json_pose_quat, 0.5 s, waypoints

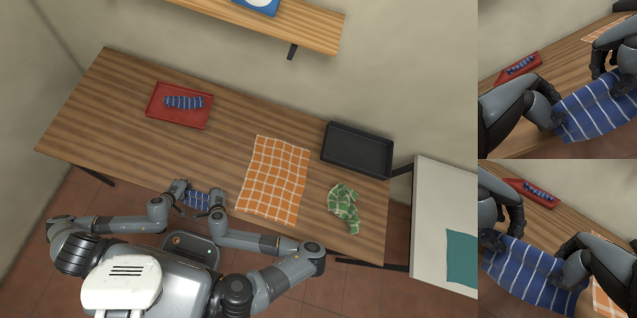R 388 -43 42, 6 21 -98, 99 9 8, 19, tips 17 24 124, 25 59 124, 6 61 124, -13 41 60. L 377 72 44, 9 -21 -97, -99 -9 -7, 16, tips 17 -29 123, 25 -61 124, 6 -62 124, -13 -41 61. Base. Camera 201 -104 1146, 35 0 -94, 30 -95 11
{"right": {"position": [0.388, -0.043, 0.042], "rotation": [0.050, -0.669, -0.735, -0.098], "gripper": 0.019, "thumb": [0.017, 0.024, 0.124], "index": [0.025, 0.059, 0.124], "middle": [0.006, 0.061, 0.124], "ring": [-0.013, 0.041, 0.060]}, "left": {"position": [0.377, 0.072, 0.044], "rotation": [0.050, 0.729, -0.674, 0.106], "gripper": 0.016, "thumb": [0.017, -0.029, 0.123], "index": [0.025, -0.061, 0.124], "middle": [0.006, -0.062, 0.124], "ring": [-0.013, -0.041, 0.061]}, "base": [0.000, 0.000, 0.000]}

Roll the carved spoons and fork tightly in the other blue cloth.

{"right": {"position": [0.392, -0.043, 0.057], "rotation": [0.054, -0.670, -0.734, -0.097], "gripper": 0.004, "thumb": [0.017, 0.029, 0.122], "index": [0.025, 0.056, 0.123], "middle": [0.006, 0.057, 0.123], "ring": [-0.013, 0.041, 0.061]}, "left": {"position": [0.382, 0.072, 0.059], "rotation": [0.051, 0.730, -0.674, 0.103], "gripper": 0.014, "thumb": [0.018, -0.029, 0.122], "index": [0.025, -0.060, 0.124], "middle": [0.006, -0.061, 0.124]}}
